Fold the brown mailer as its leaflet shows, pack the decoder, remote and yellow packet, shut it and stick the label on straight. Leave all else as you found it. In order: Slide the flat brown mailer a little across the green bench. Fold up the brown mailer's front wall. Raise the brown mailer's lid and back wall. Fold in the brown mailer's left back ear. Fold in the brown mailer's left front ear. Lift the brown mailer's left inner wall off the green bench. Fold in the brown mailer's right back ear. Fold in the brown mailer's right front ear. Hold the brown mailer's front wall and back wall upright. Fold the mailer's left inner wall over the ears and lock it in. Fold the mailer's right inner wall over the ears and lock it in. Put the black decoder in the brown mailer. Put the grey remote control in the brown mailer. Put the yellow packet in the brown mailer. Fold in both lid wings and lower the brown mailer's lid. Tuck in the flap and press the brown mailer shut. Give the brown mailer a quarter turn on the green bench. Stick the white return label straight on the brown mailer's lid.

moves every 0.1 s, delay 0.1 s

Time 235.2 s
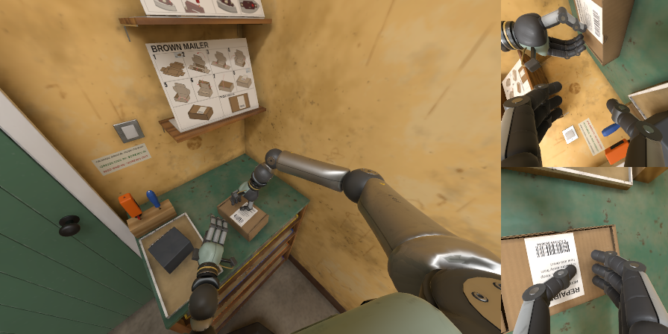C542 R486668371456590502439468572022t500479645i523519646m500519646r477519646e576588327 L463650331490518598447582480069t500544645i523458647m500458647r477457647e408637222 E484541

R500510499
R501506500t500498501
R500499501t500496502
R501493500t500495503
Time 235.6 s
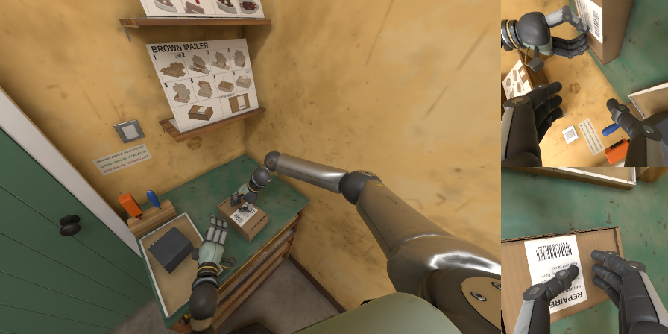C542 R486668371456590502439468572020t500481644i523519646m500519646r477519646e576589327 L463650331490518598447582480069t500544645i523458647m500458647r477457647e408637222 E484541

R507492494
R513494486t500498501
R517497482t500501500
R515500484
